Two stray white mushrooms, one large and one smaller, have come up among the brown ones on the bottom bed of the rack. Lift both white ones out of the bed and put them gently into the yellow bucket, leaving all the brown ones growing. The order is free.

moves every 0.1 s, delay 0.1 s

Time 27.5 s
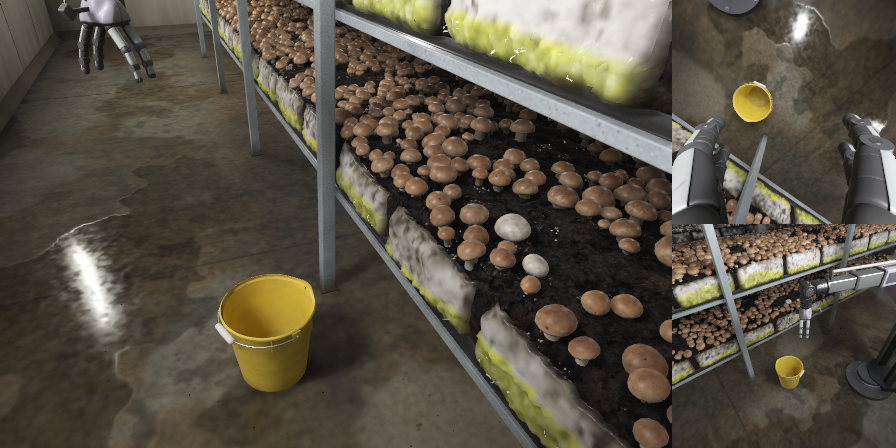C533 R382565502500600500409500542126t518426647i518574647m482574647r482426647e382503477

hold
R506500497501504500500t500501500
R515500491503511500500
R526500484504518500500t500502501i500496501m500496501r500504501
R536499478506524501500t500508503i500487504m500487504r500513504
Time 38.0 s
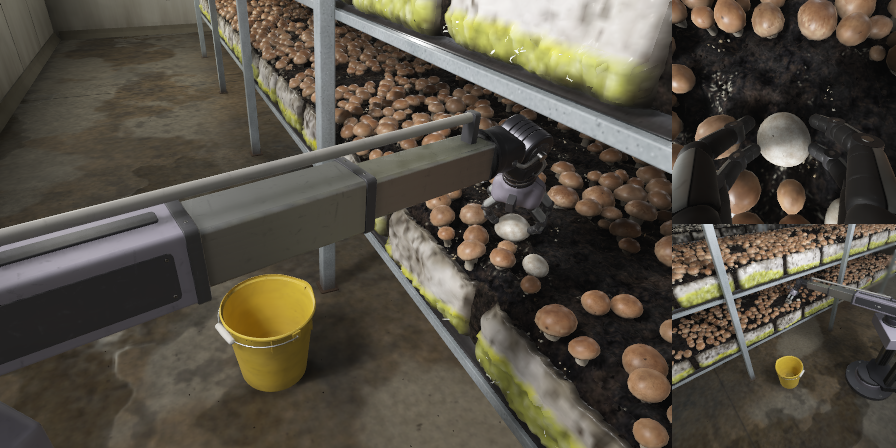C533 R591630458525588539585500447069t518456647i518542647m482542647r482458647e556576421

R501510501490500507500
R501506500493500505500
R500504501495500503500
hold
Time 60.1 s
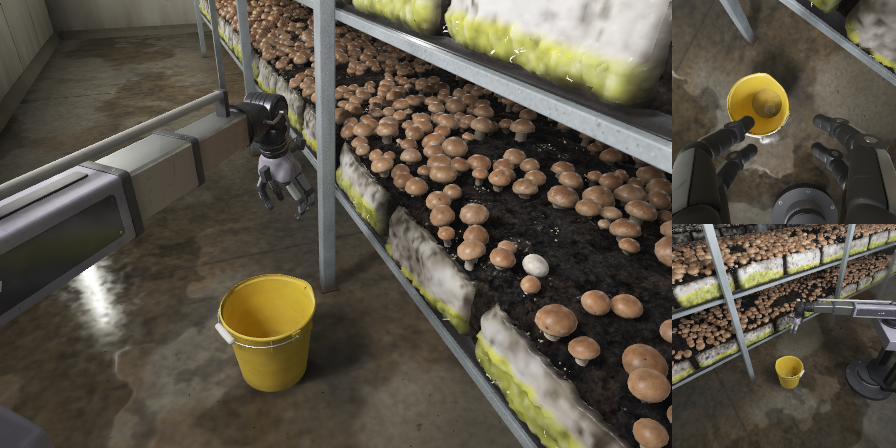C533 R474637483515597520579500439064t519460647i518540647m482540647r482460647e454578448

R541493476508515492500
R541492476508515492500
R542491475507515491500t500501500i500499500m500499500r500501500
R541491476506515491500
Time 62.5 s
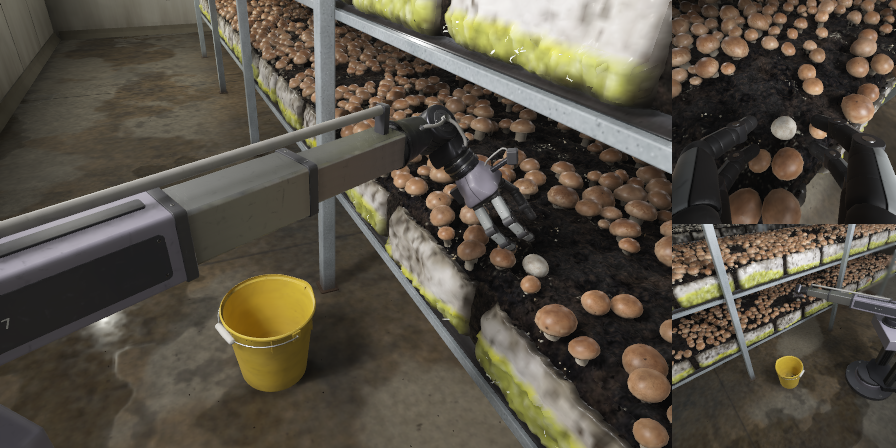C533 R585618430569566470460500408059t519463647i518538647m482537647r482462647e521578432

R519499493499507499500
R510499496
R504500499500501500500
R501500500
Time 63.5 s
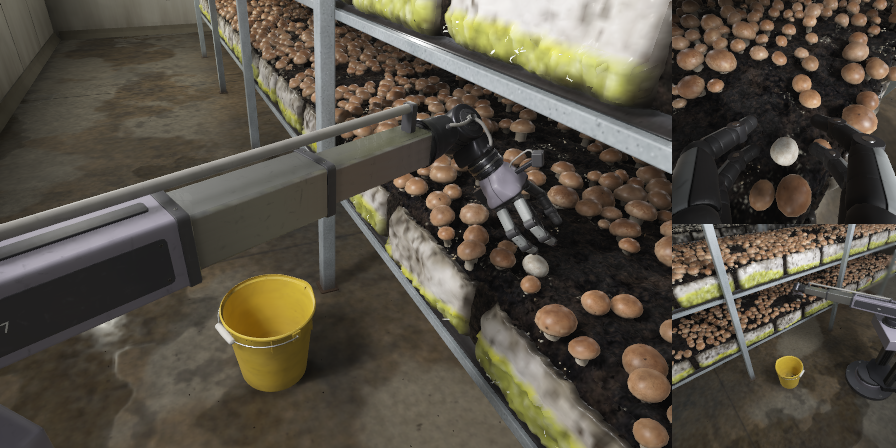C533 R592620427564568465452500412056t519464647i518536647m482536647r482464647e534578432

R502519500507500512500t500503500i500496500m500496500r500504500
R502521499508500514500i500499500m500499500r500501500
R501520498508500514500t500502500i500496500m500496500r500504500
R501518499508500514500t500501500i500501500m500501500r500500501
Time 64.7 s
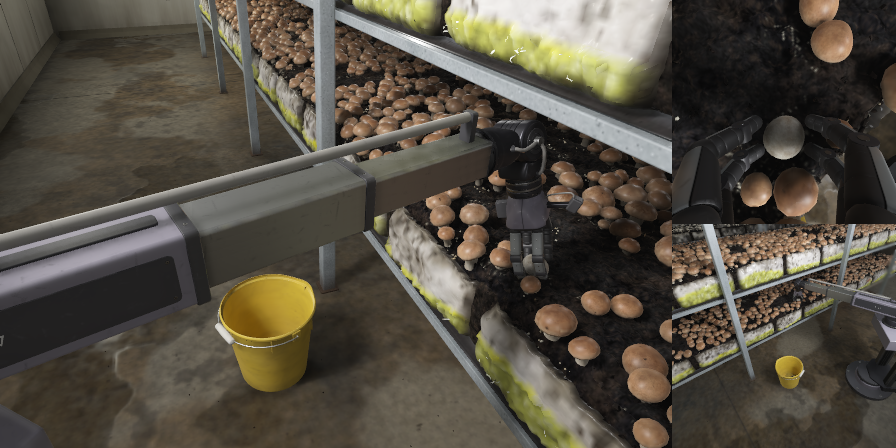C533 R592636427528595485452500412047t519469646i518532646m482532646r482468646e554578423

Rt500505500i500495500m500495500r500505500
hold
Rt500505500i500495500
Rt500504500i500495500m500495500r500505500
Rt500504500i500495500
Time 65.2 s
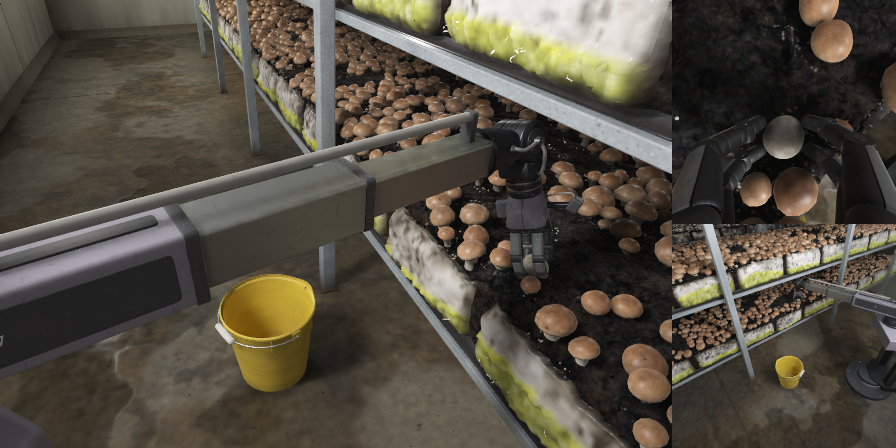C533 R592636427528595485452500412036t519474646i518527646m482530647r482470646e554578423

Rt500504500i500495500m500495500r500505500
Rt500504500i500495500r500505500
Rt500499500i500501500
Rt500499500i500501500m500494500r500506500
hold
R501501500r500501500
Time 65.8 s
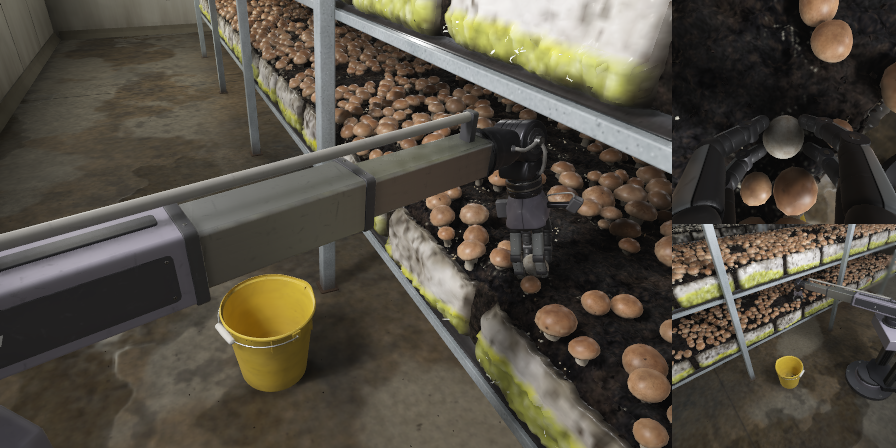C533 R592636427528595485452500412031t519476647i518524647m482530647r482470647e554578423

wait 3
Rm500494500r500501500
hold
Ri500499500m500498500
Rt500504499i500494498m500493498r500507499
Rt500507498i500490497m500490497r500510498
hold
R500498499499500498500t500504499m500493499r500509499
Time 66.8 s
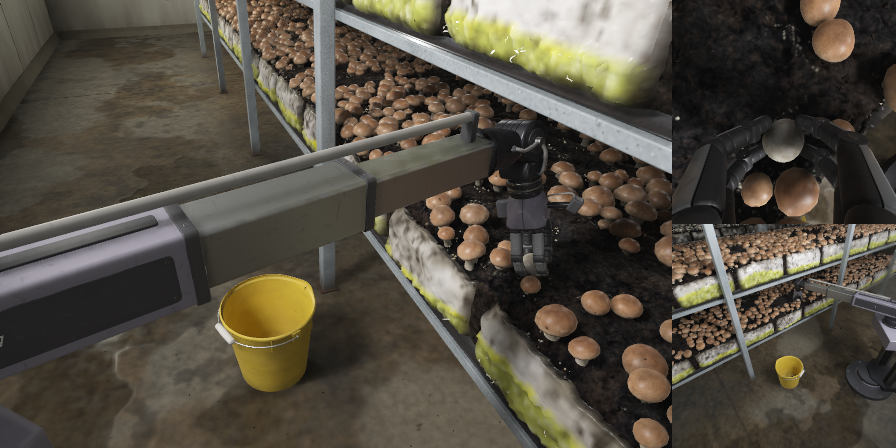C533 R592636428528595485452500412022t519480646i518518645m482523645r482472646e554578423

R500496499497500495500t500505499
R499492500495500491500t500504499i500497500m500497500r500502500
R498489501493500488500t500502500i500499500m500498500r500499500
R498484501492500486500
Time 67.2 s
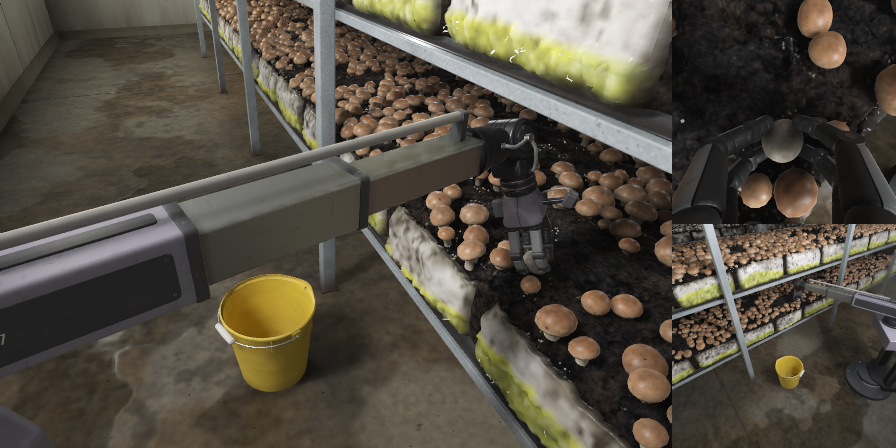C533 R592634427537591480452500412019t519481646i518517645m482522646r482478646e551578424

R499482501491500485500
R499480501491500485500
R499480501492500486500
R499482501494500488500r500502500
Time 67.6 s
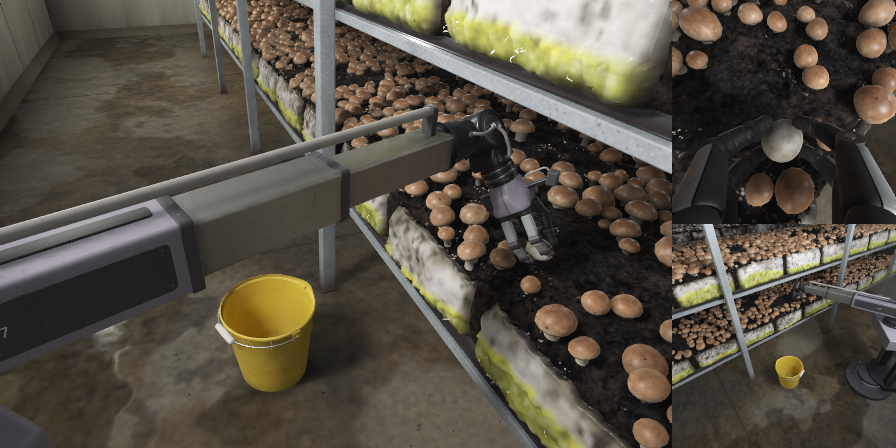C533 R592626427555578470452500412020t519481646i518517645m482522646r482477646e540578430

R499486501495500491500
R500492500497500495500
R500497500
R500499500
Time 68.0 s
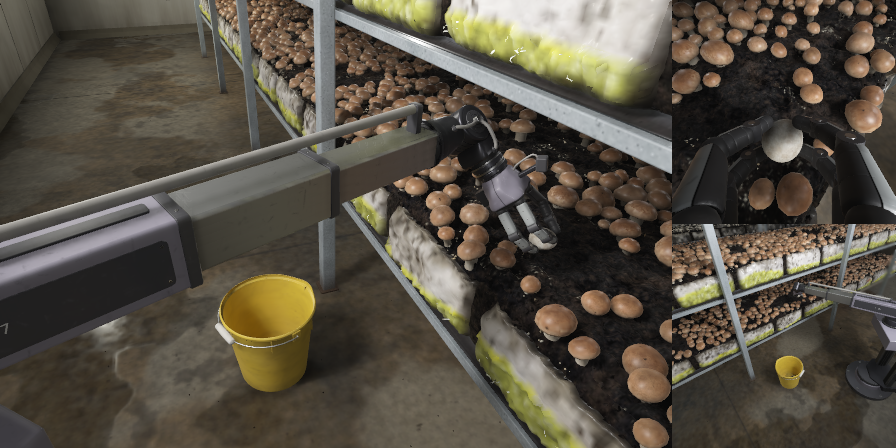C533 R592620427563570466452500412020t519481646i518517645m482522646r482478646e534578433

hold
hold
R490497503499497498500
R479495507498493497500
R467493512498489496500
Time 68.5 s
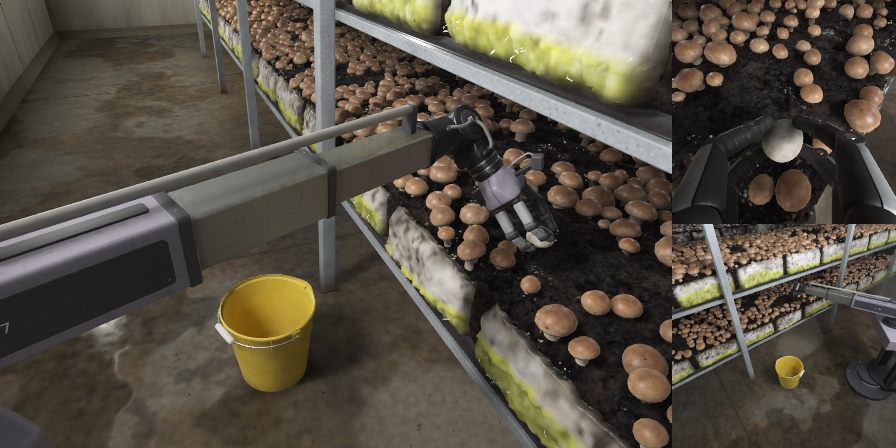C533 R590620428565568467455500411020t519481646i518517645m482522646r482478646e532578433

R461493514498487496500
R454495516499485497500
R450499518500483499500
R448502520501482501500
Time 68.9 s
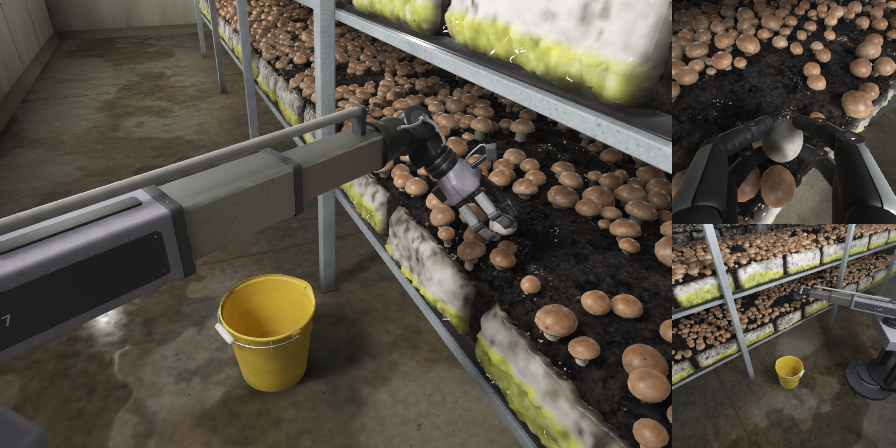C533 R569617436575564482477500403020t519481646i518517645m482522646r482478646e506578429

R449504519501483503500
R448505519500483503500
R448506520500482504500
R451508522500482505500
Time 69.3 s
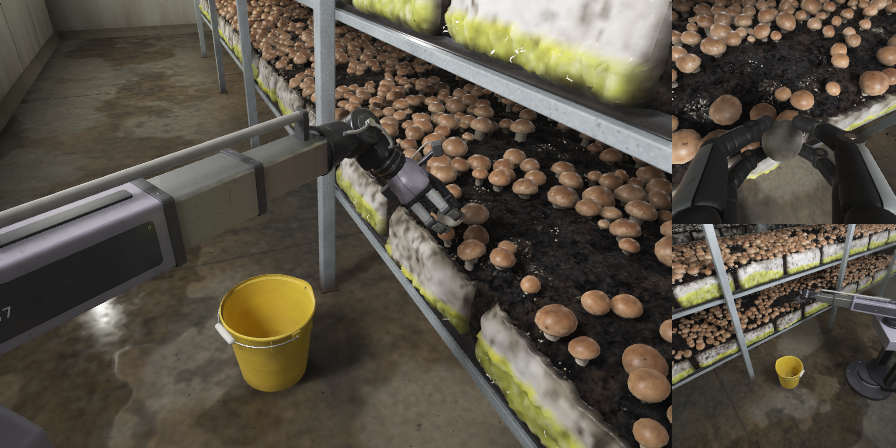C533 R549619444574567500500500400020t519481646i518517645m482522646r482478646e490578426

R452510524500483507500t499503499m500497499r500502499
R454513525499484509500t499504499i500498500m500496499r500503499
R454515528498484511500t500506498i500495499m500494498r500505498
R456515529497484511500r500505499
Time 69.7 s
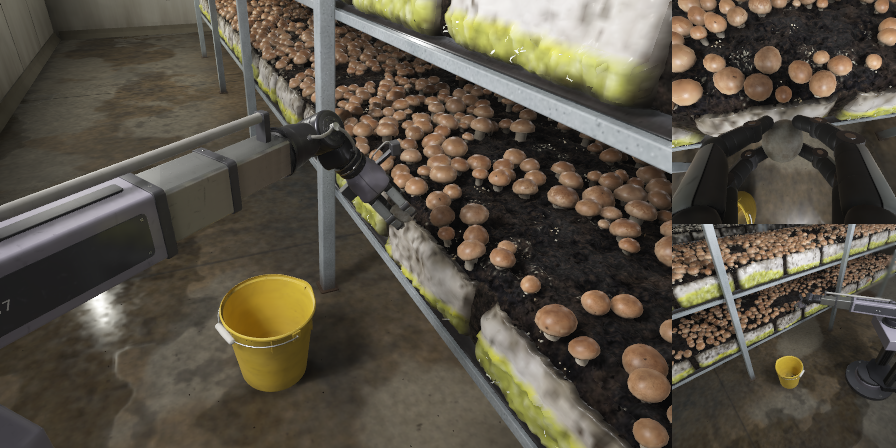C533 R529623454565574516524500403019t518482646i518517646m482522646r482479645e475578424

R456515529496484511500m500493498
R456514529496484511500m500494499r500502500
R457513529496484511500r500501500
R458512528495485510500
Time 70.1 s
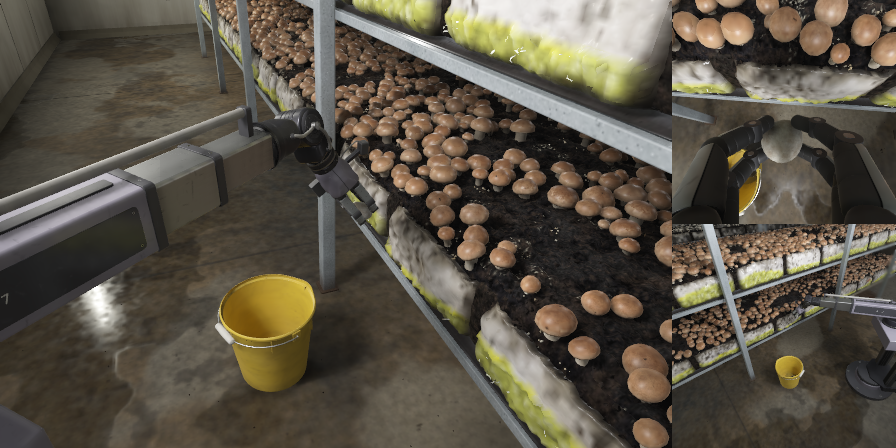C533 R509630467547585525547500412017t519482646i518516645m482520645r482481645e467578430

R458511529494485510500
R456510530493484510500i500497499m500497499r500499500
R456510530493484509500m500496499r500501500
R457509529493484509500i500496499m500495499
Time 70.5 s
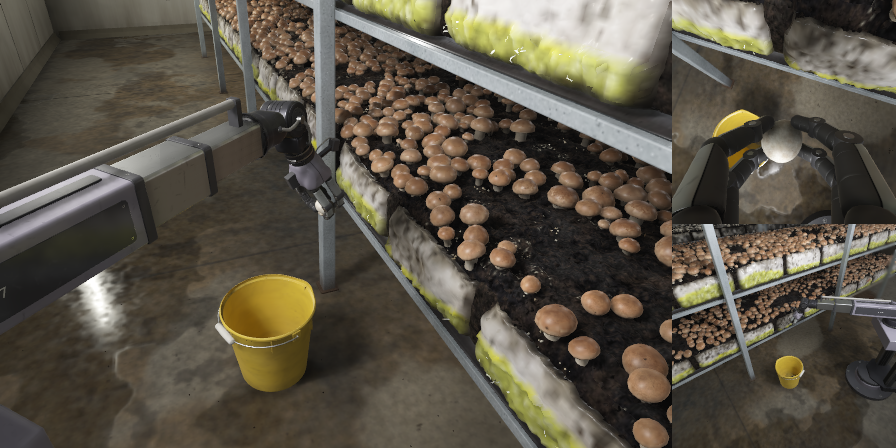C533 R487635481527593525568499427017t519482646i518515645m482520645r482480645e458578444

R456508530492484509500
R457506530491485508500i500497500m500496499
R457505530491485507500t499504499i501498500m501497499r500499500
R456504530491484506500i501499499m501498499
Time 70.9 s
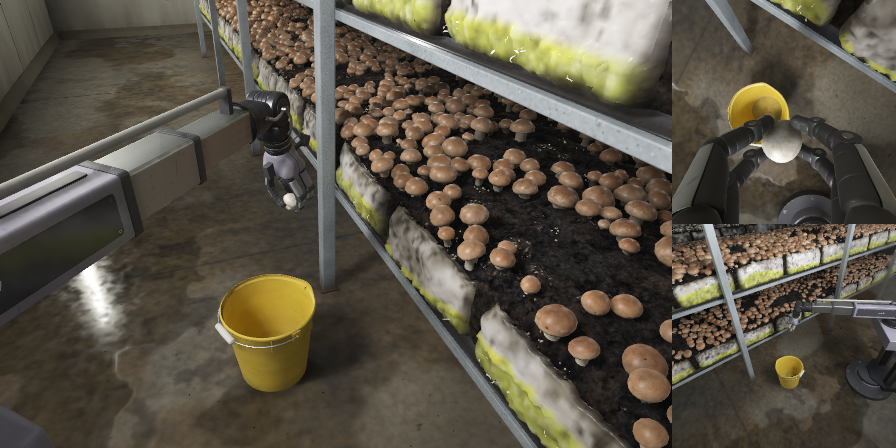C533 R467638493512598517583500444017t519482646i518515646m482520646r482481645e450578460

R456503530491484506500i501498499
R457503530490485506500i501499499
R462502527491487505500
R470501521493490503500
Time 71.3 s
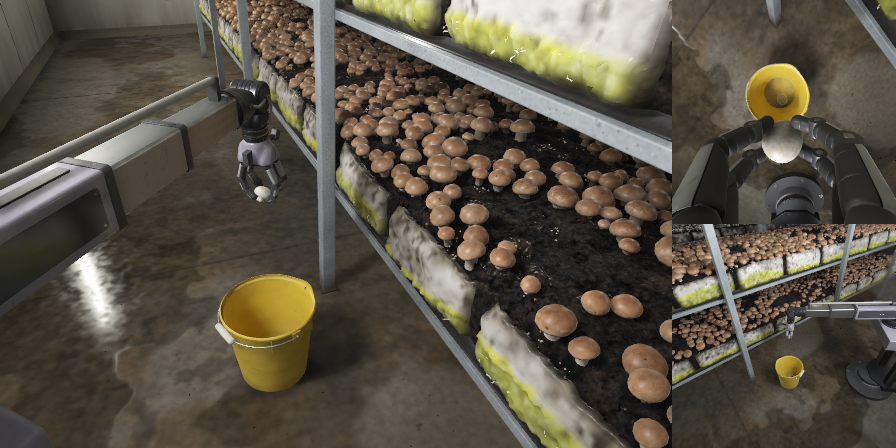C533 R451639504503600506592500462018t518482646i518516646m482521645r482480645e443578474

R480500513496493502500
R490500506498496501500
hold
hold
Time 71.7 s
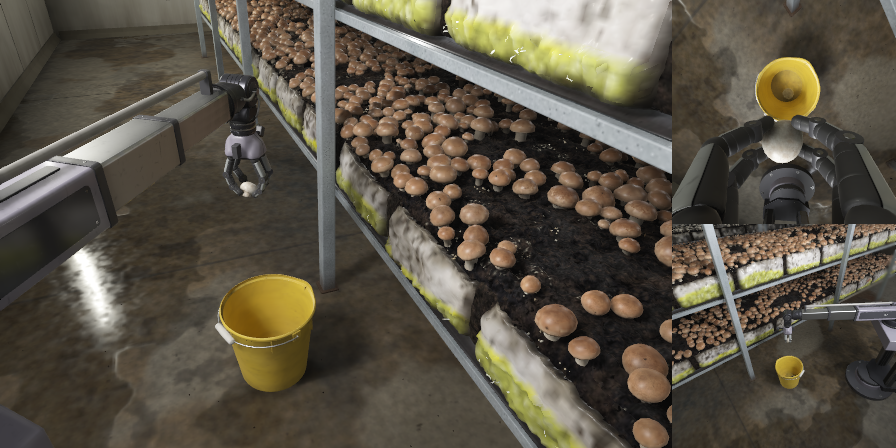C533 R444639508500600500596500470018t518482646i518516645m482521645r482480645e436578484

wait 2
R500502500
R500506500e501507501
R500512500e501512501
R500516500e501516501
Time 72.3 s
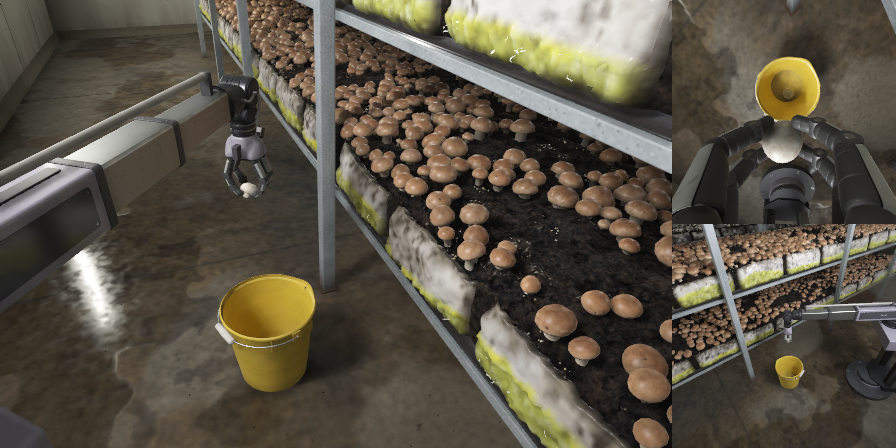C533 R444640508500600500595500470018t518482646i518516645m482521645r482480645e436579484

R500520500e501519501
R500524500e501521501
R500529501e501523501
R500529501e501522501
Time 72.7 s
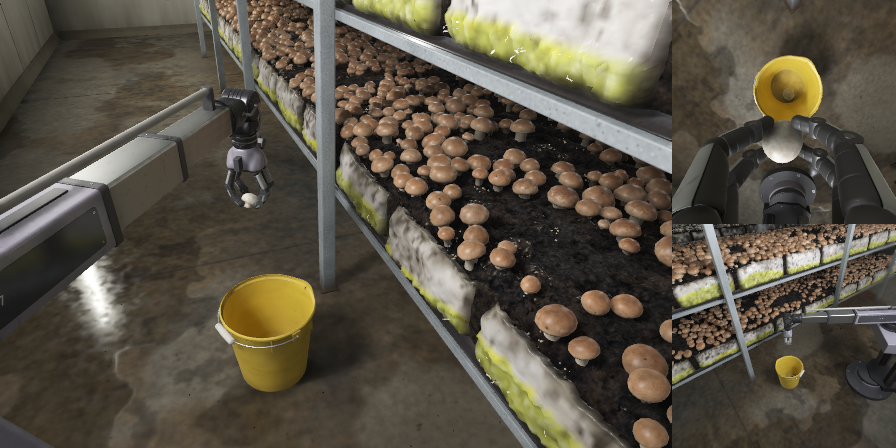C533 R444650508500600500595500470018t518482646i518516645m482521645r482480645e437589484

R500528500e501522500
R500529500e501522500
R500528500e501522500
R500528500e500523500
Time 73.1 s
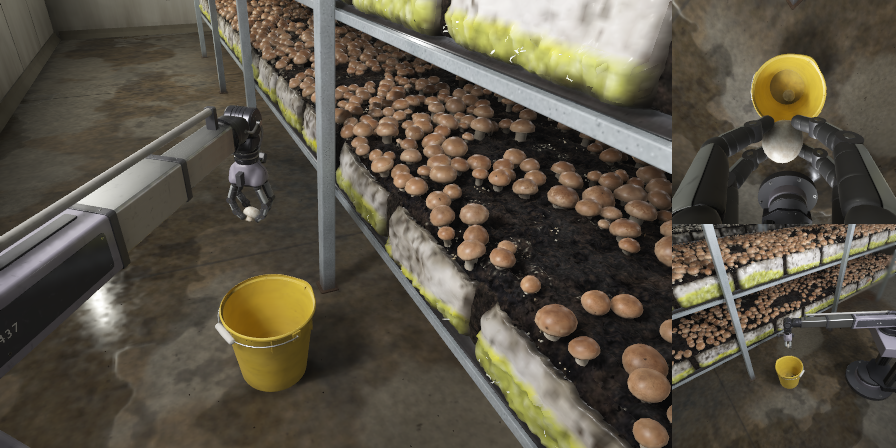C533 R444658508500600500595500470018t518482646i518516645m482521645r482480645e437597484

R500530500e500522500
R500530500e500522500
R500529500e501522500
R500529500e501522500
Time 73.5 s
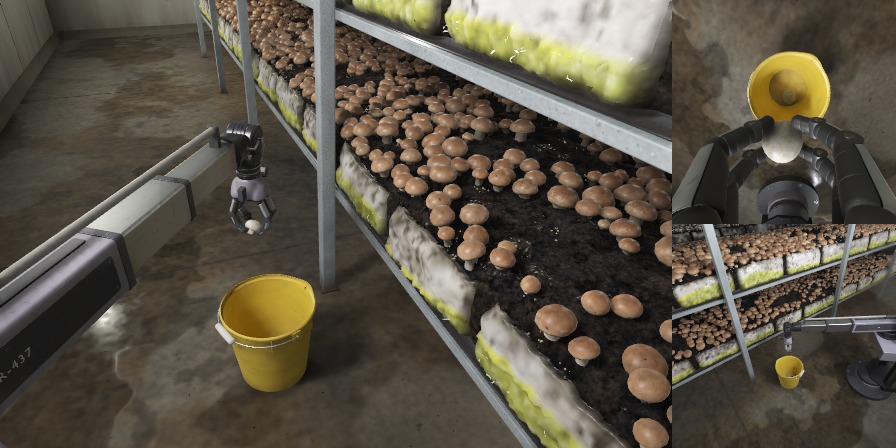C533 R444668508500600500595500470018t518482646i518516645m482521645r482480645e437607484

R500529500e501523500
R500528500e500522500
R500530500e500523500
R500529500e500522500
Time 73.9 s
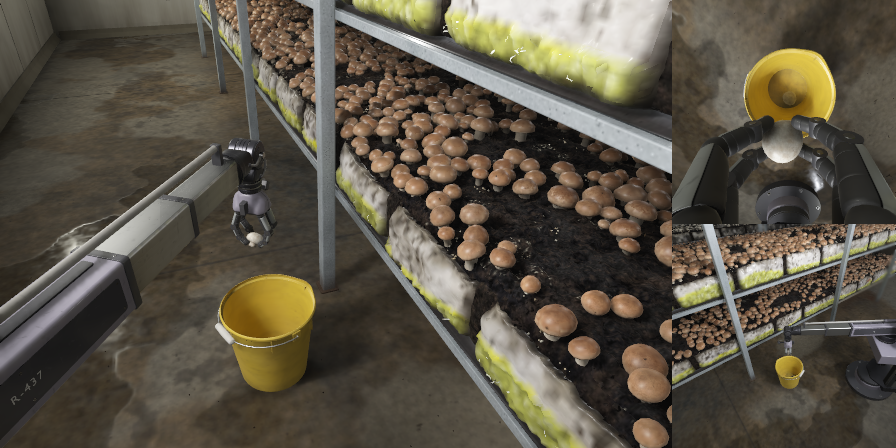C533 R444678508500600500595500470018t518482646i518516645m482521645r482480645e437617484

R500528500e500522500
R500528500e500522500
R500529500e500523500
R500528500e500522500
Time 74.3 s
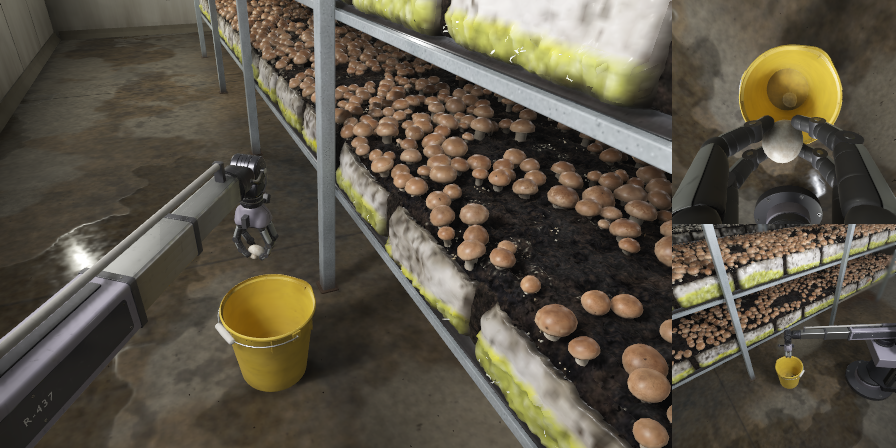C533 R444690508500600500595500470018t518482646i518516645m482521645r482480645e437629484

R500528500e500522500
R500527500e500523500
R500523500e500522500
R500517500e500517500
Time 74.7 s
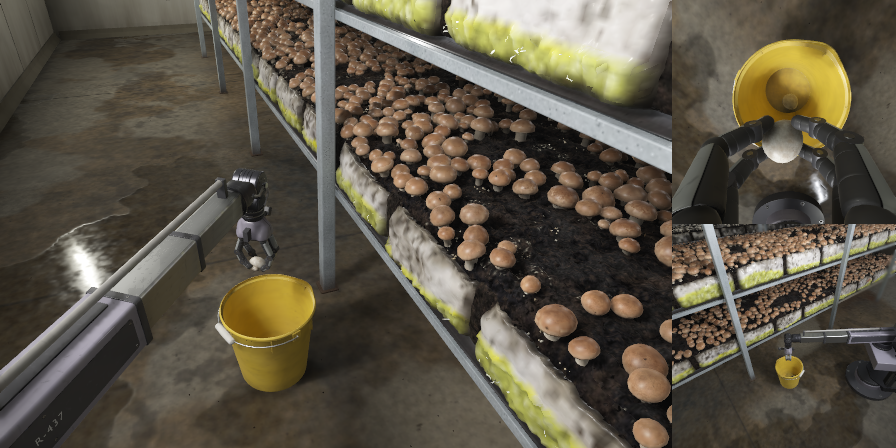C533 R444698508500600500595500470018t518482646i518516645m482521645r482480645e437637484

R500509500e500510500
R500502500e500503500
hold
hold
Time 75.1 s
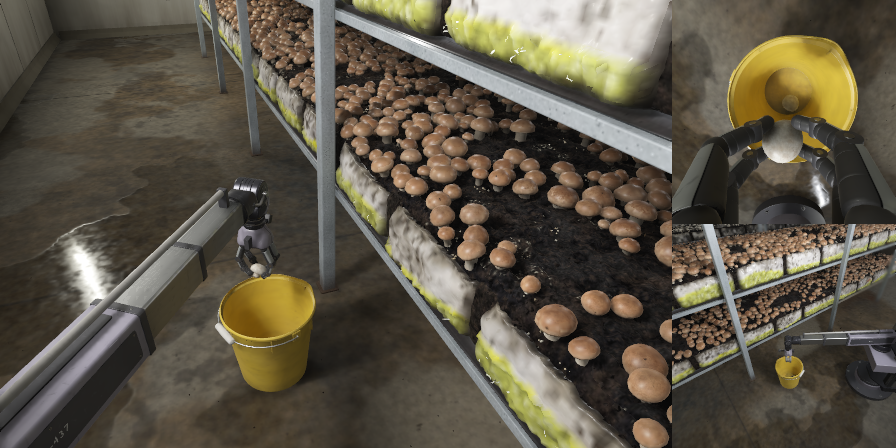C533 R444703508500600500595500470018t518482646i518516645m482521645r482480645e437642484

R500501500
R500504500e500504500
R500509500e500509500
R500513500e500513500
R500517500e500517500
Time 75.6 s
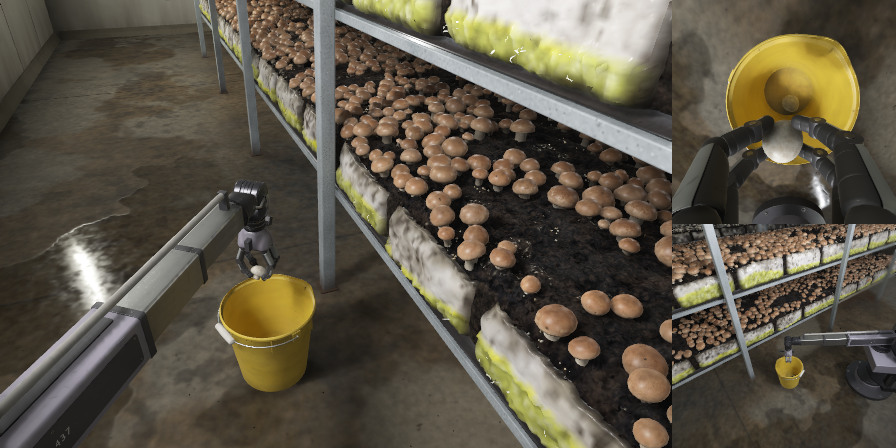C533 R444706508500600500595500470018t518482646i518516645m482521645r482480645e437644484

R500522500e500520500
R500526500e500522500
R500529500e500522500
R500529500e500523500
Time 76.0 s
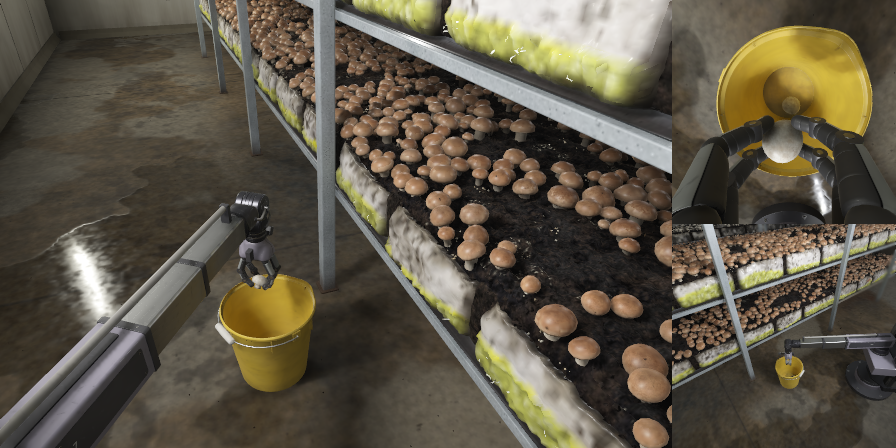C533 R444716508500600500595500470018t518482646i518516645m482521645r482480645e437655484

R500529500e500522500
R500528500e500522500
R500529500e500522500
R500529500e500522500
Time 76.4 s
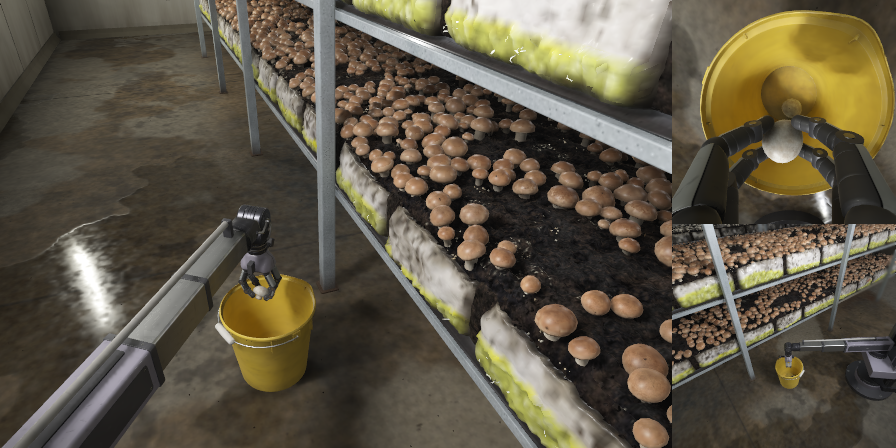C533 R444726508500600500595500470018t518482646i518516645m482521645r482480645e437665484

R500528500e500522500
R500529500e500522500
R500529500e500523500
R500529500e500522500
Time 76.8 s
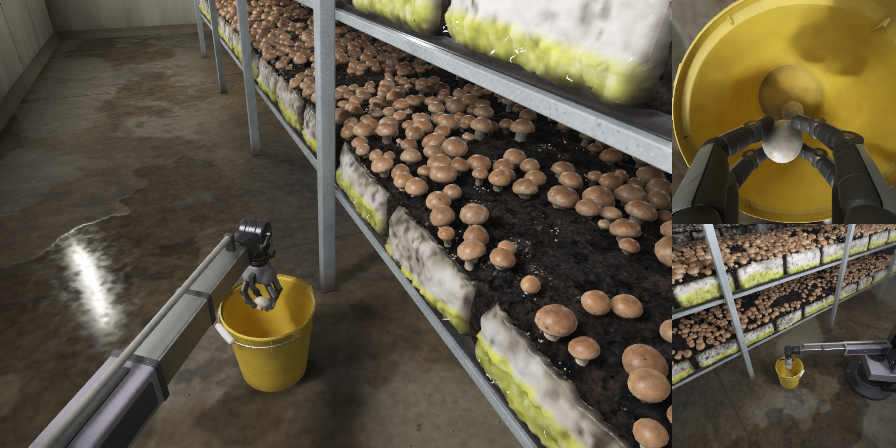C533 R444735508500600500595500470018t518482646i518516645m482521645r482480645e437672484

R500529500e500522500
R500529500e500522500
R500529500e500523500
R500530500e500522500
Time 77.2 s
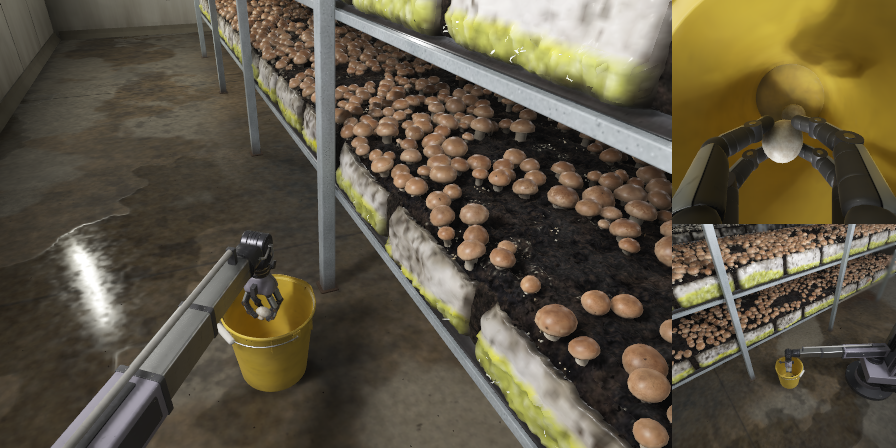C533 R444746508500600500595500470018t518482646i518516645m482521645r482480645e437684484

R500529500e500522500
R500529500e500522500
R500529500e500522500
R500529500e500522500
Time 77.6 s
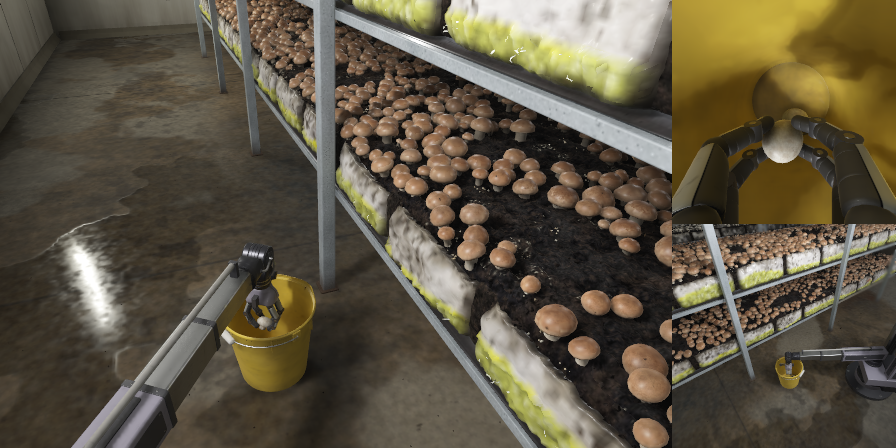C533 R444756508500600500595500470018t518482646i518516645m482521645r482480645e437695484

R500529500e500522500
R500529500e500522500
R500528500e500523500
R500525500e500522500
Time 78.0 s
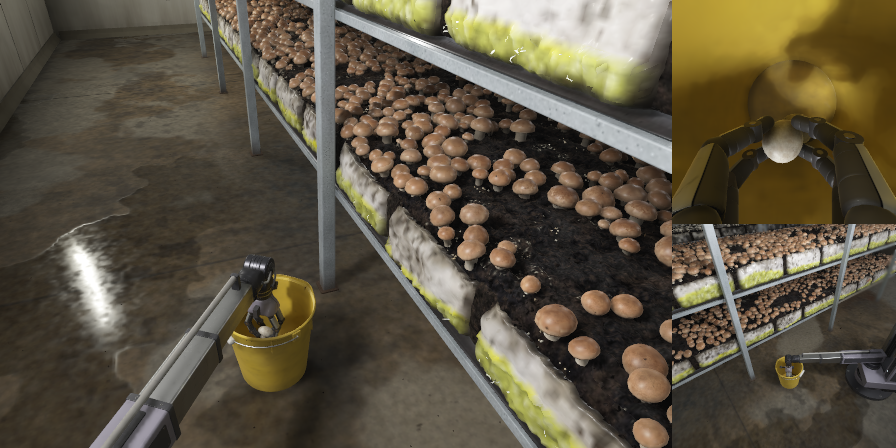C533 R444766508500600500595500470018t518482646i518516645m482521645r482480645e437705484

R500521500e500521500
R500514500e500514500
R500508500e500508500
hold
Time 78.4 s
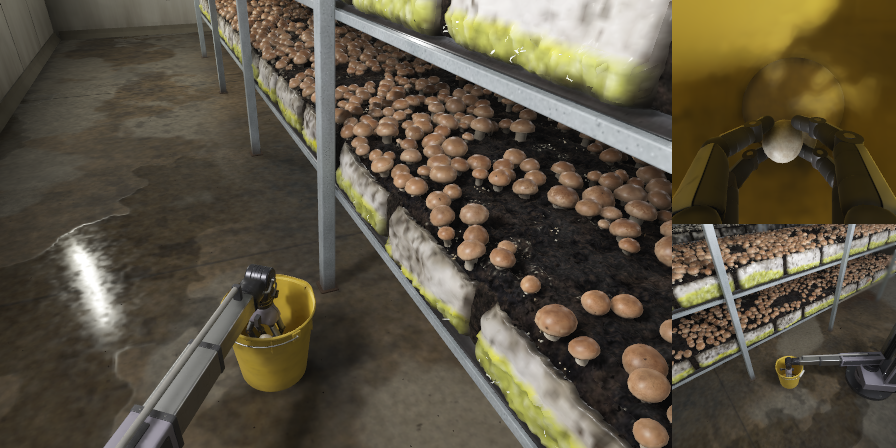C533 R444773508500600500595500470018t518482646i518516645m482521645r482480645e437711484

hold
Rt500504499r499499501
Rt500502499i500499500m500499500r500499500
Rt500499500i500501500m500501500r500500499
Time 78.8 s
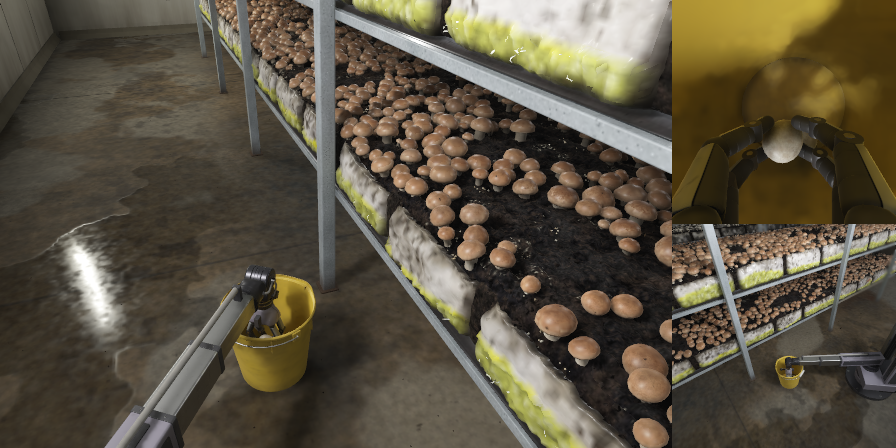C533 R444773508500600500595500470018t518482646i518516646m482522646r482479646e437711484

Rr500500499
Rt500498500i500502500m500502500r500498500
Rt500498500i500503500m500502500r500497501
Rt500497500i500504500m500503500r500496501
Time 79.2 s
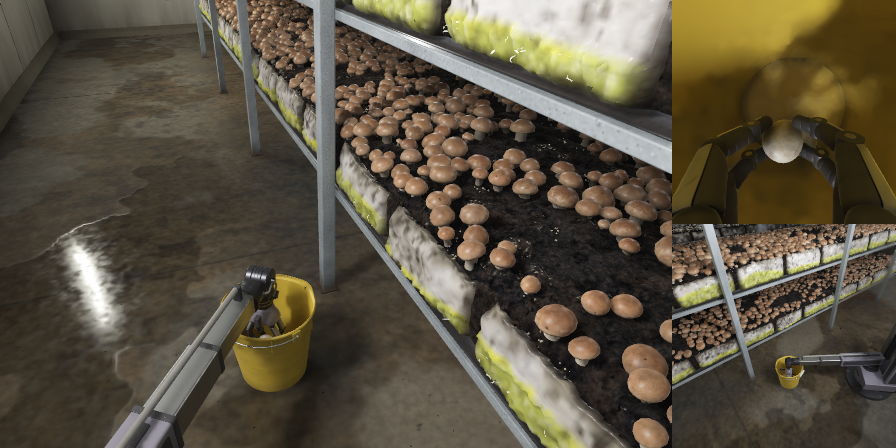C533 R444773508500600500595500470023t518479646i518518646m482524646r482478645e437711484

Rt500490500i500512500m500509500r500490500
Rt500485501i500517501m500515501r500485501
Rt500484500i500518501m500516501r500484501
Rm500510501r500490501
